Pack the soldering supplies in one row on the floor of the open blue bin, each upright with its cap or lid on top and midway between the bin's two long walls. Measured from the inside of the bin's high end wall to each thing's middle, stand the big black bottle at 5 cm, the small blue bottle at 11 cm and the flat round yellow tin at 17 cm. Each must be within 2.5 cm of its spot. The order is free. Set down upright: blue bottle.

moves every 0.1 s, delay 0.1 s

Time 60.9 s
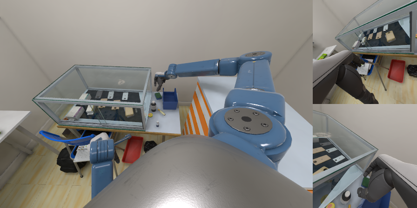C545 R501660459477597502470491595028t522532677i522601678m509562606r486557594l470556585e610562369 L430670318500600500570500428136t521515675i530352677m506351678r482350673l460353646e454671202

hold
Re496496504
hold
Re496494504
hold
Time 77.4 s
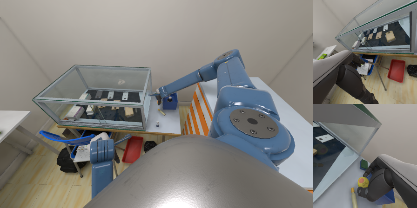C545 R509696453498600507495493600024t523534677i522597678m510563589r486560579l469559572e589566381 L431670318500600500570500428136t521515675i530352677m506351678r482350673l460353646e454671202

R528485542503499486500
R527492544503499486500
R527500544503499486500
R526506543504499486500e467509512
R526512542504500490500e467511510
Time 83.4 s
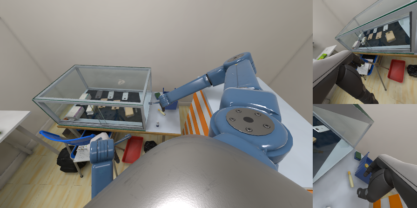C545 R517694425508599510506489599031t522530677i521603679m509562605r486557594l470555585e600567375 L430669318500600500570500428136t521515675i530352677m506351678r482350673l460353646e454671203

R476520451498506500500e465516515
R476520457498507500500
R479518467499506499500
R485515478499504499500
R493508489
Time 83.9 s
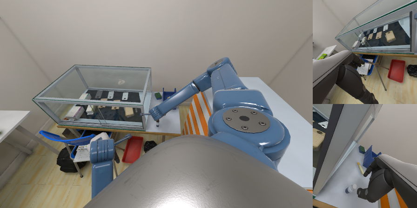C545 R506703404508599509517490598031t522530677i521603679m509562605r486557594l470555585e585576381 L431669318500600500570500428136t521515675i530352677m506351678r482350673l460353646e454671203

hold
R501499498499500500500
R500498499
hold
R499502499t499503500i500495500
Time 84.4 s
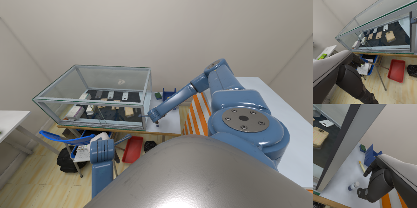C545 R505705402509599507518491598031t522530677i521603679m509562605r486557594l470555585e581578382 L431669318500600500570501428136t521515675i530352677m506351678r482350673l460353646e454671203

R498511499t499505500i500492500
R497519500i500492499
R497521500t500505500i500494499e485511502
R499518499t500504500e487508502
R499512498t500504500
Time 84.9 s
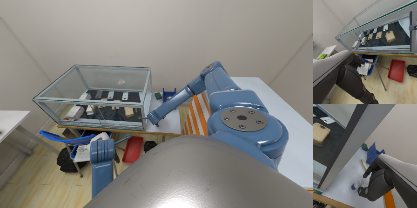C545 R504713403509599507518491598021t521536677i521595678m509562605r486557594l470555585e577582382 L431670318500600500570500428136t521515675i530352677m506351678r482350673l460353646e454671202

R500507499t500502499i500497499m500500499r500500499l500500499
R500502499t500501500i499500500m500500501r500500501l500501500
R500500499t500501500i500499500m500500501r500500501
Rt500505499i500497499m500500499r500500498l500500499
Rt501508499i501493499m500499495r500500496l501500496
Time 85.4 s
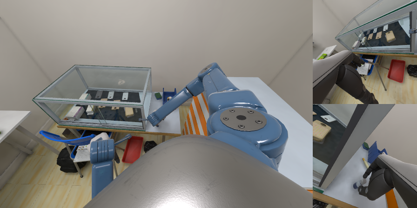C545 R504717403509599507518491598017t521539677i521594678m509562606r486557594l470556585e575584383 L431670318500600500570500428136t521515675i530352677m506351678r482350673l460353646e454671202

Rt500502500i500499500m499500500r500500499l501500500
Rt500502501i500499501m500500502r500500502
Ri500499501m500501503
Rt500503500m499501501l500500501
Rt500505500i501496500
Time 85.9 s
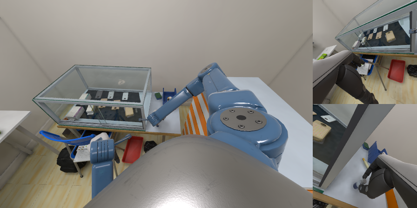C545 R504717403509599507518491598009t522545677i522589678m509561605r486557594l470556584e575584383 L431670318500600500570500428136t521515675i530352677m506351678r482350673l460353646e454671202

Ri501495500
Rt500504500
Rt500501500i499500500
Rt500503499i499497499m501500500r500500499l500500499
Rt500507498i500493498m501500496r500500496l500500497
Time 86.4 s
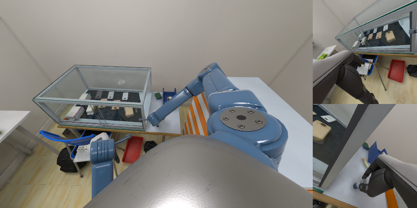C545 R504717403509599507518491598005t522548677i523586678m508562605r486557594l470556585e575584383 L431670318500600500570500428136t521515675i530352677m506351678r482350673l460353646e454671202

Rt500510497i501490497l501500496
Rm500500495r500500496l501501496
R500496499t501510497i502490497m500500495r500500496l501501496
R500490499r500500496
R501481499i501491497m500500496r500501496l501501497
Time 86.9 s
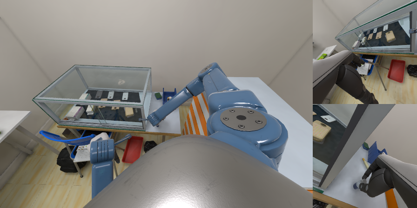C545 R504716403509599507518491598003t521549676i523585678m509562599r486557588l470557579e575584383 L431670318500600500570500428136t521515675i530352677m506351678r482350673l460353646e454671202

R502471500m500500496r500501496l500501497
R504463503e517480499
R507455508m500500496r500501496l500501497e522476497
R510452514m500500496l500501497e528474494
R514453522
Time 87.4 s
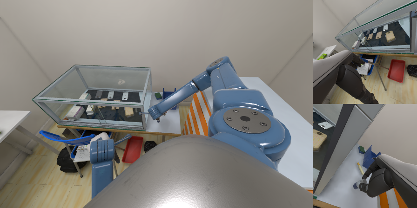C545 R506698405508599508518491598003t521549676i522585678m509563593r486558582l470558574e584575382 L431669318500600500570500428136t521515675i530352677m506351678r482350673l460353646e454671202

R518458530500501500500m500501497r499502498l500501498
R519465537500503500500
R519471542500506500500
R518476546500511500500
R516481549500514500500e496493503
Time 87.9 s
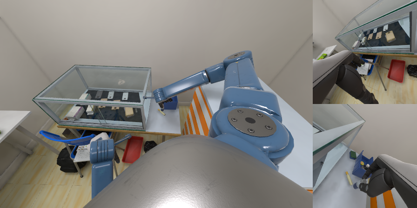C545 R515679424509599506525492597003t521549676i522585678m509564590r486560580l469559572e598565376 L431669318500600500570500428136t521515675i530352677m506351678r482350673l460353646e454671203

R515485551501515499500e488495507
R515489551501515499500r500502499e483499509
R515493551501515499500e480502510
R515497552501515500500e475502512
R515500552501515500500
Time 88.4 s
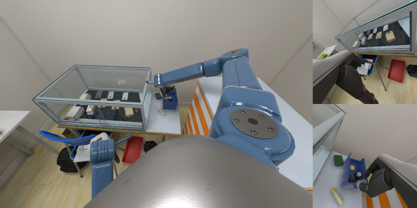C545 R523674452510599503550493586003t521549676i522585678m509564590r486561579l469559572e594563379 L431670318500600500570501428136t521515675i530352677m506351678r482350673l460353646e454671202

R516504551501515499500
R517510549502515499500
R518517546502513499500
R520525539502508499500e465517509
R519529528
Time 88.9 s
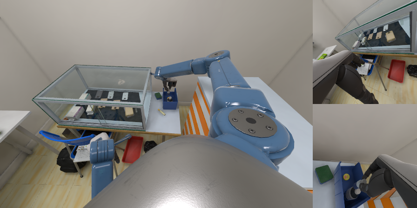C545 R533680478510599499570493571003t521549676i522585678m509564590r486562579l469559572e578568384 L431669318499600500570501428136t521515675i530352677m506351678r482350673l460353646e454671202

R514529515
R508523505
R503511500
R500502498
hold
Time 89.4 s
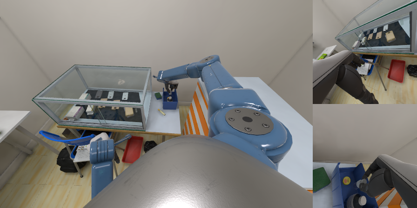C545 R538692485511599501571492570003t521549676i522585678m509564590r486562579l469559572e570574386 L431669318500600500570501428136t521515675i530352677m506351678r482350673l460353646e454671202

hold
R499510500
R497522501
R497531501
R498532500e475523500
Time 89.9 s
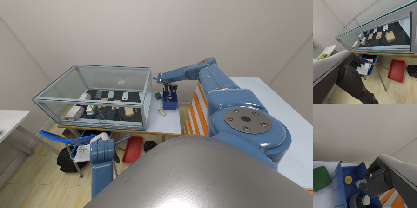C545 R537698485511599501571492570003t521549676i522585678m509564590r486562579l469559572e567577386 L431669318500600500570501428136t521515675i530352677m506351678r482350673l460353646e454671202

R499530499501501500500e475521499
R499525498
R499519498
R501516498t500510497m500500499
R500511499
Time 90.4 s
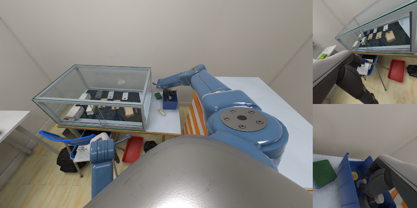C545 R537713486511599501571492570003t521549676i522585678m509564590r486562579l469559572e558587385 L431669318500600500570501428136t521515675i530352677m506351678r482350673l460353646e454671202

R500508499
hold
R500502498
hold
hold
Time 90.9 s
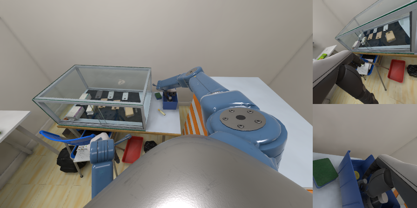C545 R537715486511599502571491569002t520551676i522585678m509564589r486562579l469559572e555590385 L431669318500600500570501428136t521515675i530352677m506351678r482350673l460353646e454671202

Rt501506499i501492498
R500500498t500502500i500497500
Rt500499500i500501500
hold
Rt500499499i500501499
hold
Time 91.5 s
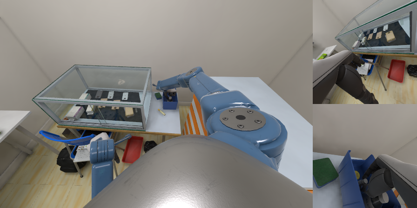C545 R537716486511599501571491570005t520549676i522587678m509564589r486562579l469559572e555590384 L431669318500600500570500428136t521515675i530352677m506351678r482350673l460353646e454671202

Rt500497500i499503500
Rt501492500i499507500m500498504r500498503l501498503
Rt501488501i499510500m500499506r500498505l500498505
Rt501487501i500511500m500499511r500497510l501497509
Rt501487501i500511501m500501507
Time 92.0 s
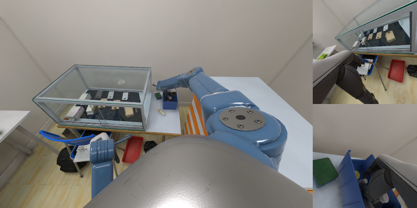C545 R537716486511599501571491570018t520539676i521596678m509562593r486559583l469557576e555590384 L431669318500600500570500428136t521515675i530352677m506351678r482350673l460353646e454671202

Rt501491500i500508500m500500504r500500505l500500504
Ri500504500m499500503r500500503l500500502
Rm499499506r500500503l500500502
Rt500499500r500499504l501499503
Rm500500503r500499502
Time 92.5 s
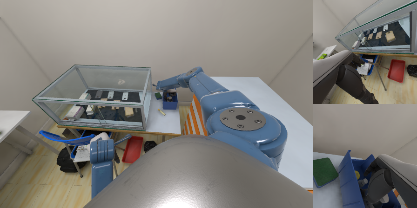C545 R537716486511599501571491570033t521529676i521605678m509562603r486558592l469556583e555590384 L431669318500600500570500428136t521515675i530352677m506351678r482350673l460353646e454671202

Rm500500501r500499501
hold
R500497498
R500496498
R500494499
R500487499
R500477499
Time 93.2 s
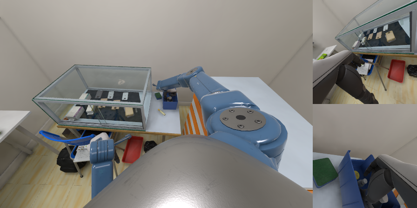C545 R537715486511599502571491569034t521528676i521605678m509561605r486557593l470555584e556590385 L431669318500600500570500428136t521515675i530352677m506351678r482350673l460353646e454671202

R501464498
R504455496e521473503
R508451491e528469501
R514453485e534471498
R520459479
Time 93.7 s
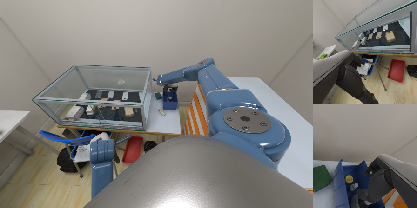C545 R538697484511599502571490569034t521528676i521605678m509561605r486557593l470555584e568577386 L431670318500600500570500428136t521515675i530352677m506351678r482350673l460353646e454671202

R523467476
R522475478
R517482482
R509490489
hold
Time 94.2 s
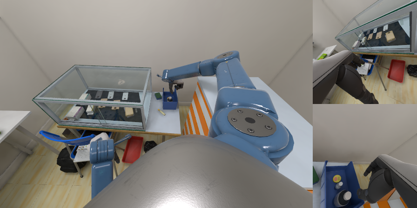C545 R548682474511599502571491569034t521528676i521605678m509561605r486557593l470555584e588567381 L430670318500600500570500428136t521515675i530352677m506351678r482350673l460353646e454671202

hold
hold
hold
hold
R501497498
R502497498
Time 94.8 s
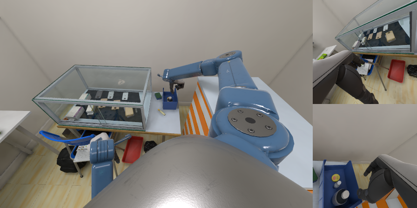C545 R549681473511599501572491569034t521528676i521605678m509561605r486557593l470555584e590567380 L431670318500600500570500428136t521515675i530352677m506351678r482350673l460353646e454671202

R501498499
hold
hold
hold
hold
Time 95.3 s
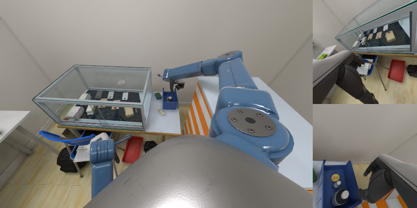C545 R549681473511599501571491569034t521528676i521605678m509561605r486557593l470555584e590566380 L430670318500600500570500428136t521515675i530352677m506351678r482350673l460353646e454671202

hold
hold
hold
hold
hold
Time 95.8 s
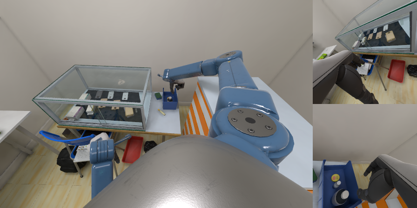C545 R549681473511599501571491569034t521528676i521605678m509561605r486557593l470555584e590566380 L430670318500600500570500428136t521515675i530352677m506351678r482350673l460353646e454671202

hold
hold
hold
hold
hold
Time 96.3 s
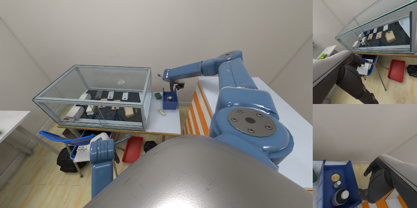C545 R549681473511599501571491569034t521528676i521605678m509561605r486557593l470555584e590566380 L430670318500600500570500428136t521515675i530352677m506351678r482350673l460353646e454671202

done
